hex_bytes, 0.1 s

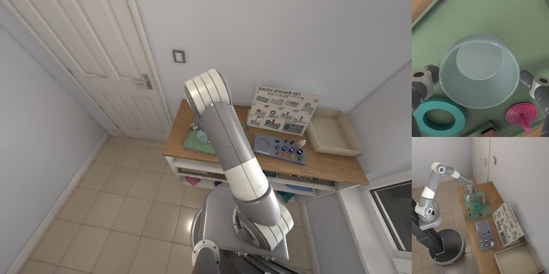R -14 797 560, -1 100 2, -57 -2 82, 102, tips 0 -65 176, 30 119 162, 0 61 178, -30 125 157. Base. Camera 1724, 0 83 56, 100 0 0

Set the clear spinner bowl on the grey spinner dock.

8008017FB80080080064980080080080080080080080D7F9800800800800800800
